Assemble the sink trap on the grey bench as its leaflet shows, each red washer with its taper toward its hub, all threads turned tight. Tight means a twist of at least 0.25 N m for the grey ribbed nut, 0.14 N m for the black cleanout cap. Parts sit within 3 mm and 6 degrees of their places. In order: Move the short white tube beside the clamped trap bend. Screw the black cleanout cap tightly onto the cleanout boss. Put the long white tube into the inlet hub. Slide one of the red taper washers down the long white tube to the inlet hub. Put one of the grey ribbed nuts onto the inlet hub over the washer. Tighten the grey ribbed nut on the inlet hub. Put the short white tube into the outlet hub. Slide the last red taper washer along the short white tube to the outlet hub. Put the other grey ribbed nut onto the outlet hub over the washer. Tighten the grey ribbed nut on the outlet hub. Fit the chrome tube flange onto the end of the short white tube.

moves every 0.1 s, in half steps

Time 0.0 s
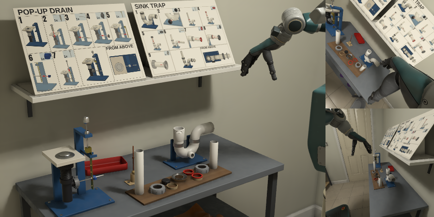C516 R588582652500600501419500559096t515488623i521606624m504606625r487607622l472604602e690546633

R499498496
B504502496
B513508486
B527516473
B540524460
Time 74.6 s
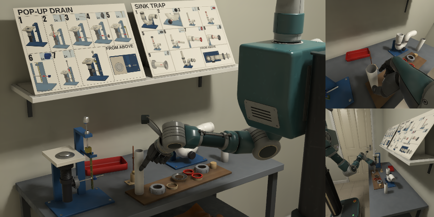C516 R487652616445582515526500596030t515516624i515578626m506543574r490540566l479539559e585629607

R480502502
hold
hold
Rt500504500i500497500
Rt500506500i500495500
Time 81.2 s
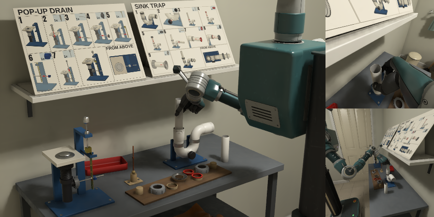C516 R521626681451581533556500583016t516525624i516566625m507545564r490543557l478542552e607617632

Rt500515496i502486496r499500499
R500498498500500500500t500516496
Ri501486496m500500499
R500500498
hold
hold
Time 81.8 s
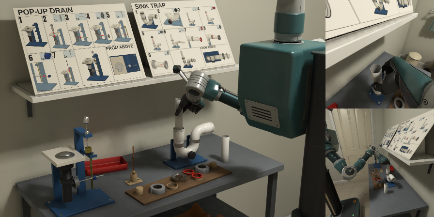C516 R521625681451581533556500583015t515525624i515566625m507545562r489543556l478542551e607617632

R500498498
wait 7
Rt500514497i502487497
R499502496t500506499i501494499
R499506496t500499500i500500499
Rt500499500i500501500
R500506498t500499500i500502500
Rt500498500i500502500
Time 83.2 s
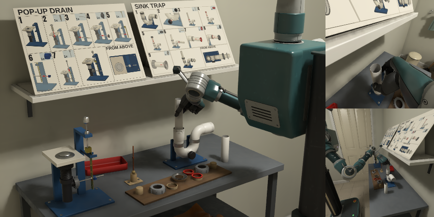C516 R521626681451581533555500583018t515523624i515568625m507545562r489543556l478542551e607618632

Rt500496500i500504500
Rt500494500i500506500m500499505r500498503l501498502
Rt500496500m500499506r500498506l500499503
Rt500498500i500503500m499500507r500500505l501498506
Rm499500506r500500503
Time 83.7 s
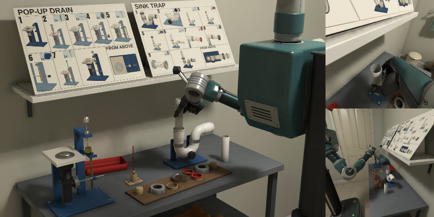C516 R521626681451581533555500583026t515518624i515574625m507544567r490541560l478540554e607618632

Ri500501500m500500505r500500502l500500503
Rr500500502l500500502
Rm500500502r500500502
R501498496r500500502
R516496487l501500501
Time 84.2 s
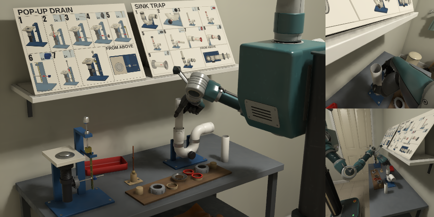C516 R521626681451581533555500583027t515518624i515575625m506544574r490541564l478539558e607618632

R536494475t500499500i500501500r500500501
R548506454500502500500t500497500i500503500r500499501
R549524437500504498500i500503500e544520477
R535554420500508498500r500499501e533530463
R519580411500512498500e517538450
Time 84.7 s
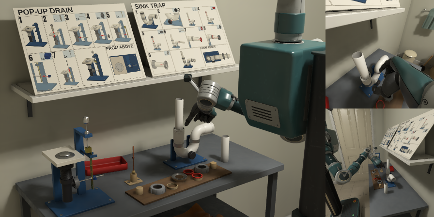C516 R531631669452581534558500582031t515515624i515578625m506544574r490540566l479539559e617622627

R509598402498516498500e506544436
R506602399498518498500e500544431
R508598405500518500500e498540431
R507590413500516500500e498536427
R507570431500512498500e497532425
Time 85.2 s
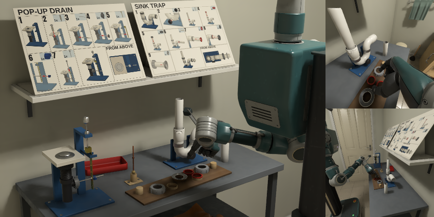C516 R533658644459582540570500572031t515515624i515578625m506544574r490540566l479539559e617633610

R504548450500508498500e497528431
R503526475e499518453
R500510490
hold
hold
hold
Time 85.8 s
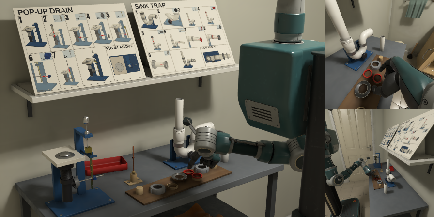C516 R534663640460582541571500570031t515515624i515578625m506544574r490540566l479539559e616636600

R506516511
R513534522
R514550528498500500500
R510550520
R507544513e509498504
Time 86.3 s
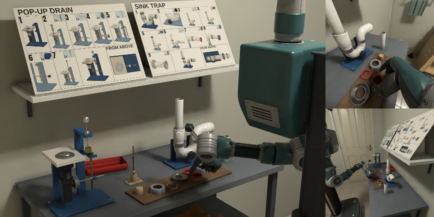C516 R536670645460582540571500570031t515515624i515578625m506544574r490540566l479539559e619636600

R503534504
R500520500
hold
hold
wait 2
Rt500504500i500497500
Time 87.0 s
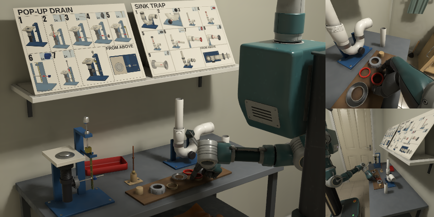C516 R537676646460582540571500570031t515515624i515578625m506544574r490540566l479539559e620636600

Rt500506500i500495500
hold
Rt500505500i500495500
Rt500499500i500495500
hold
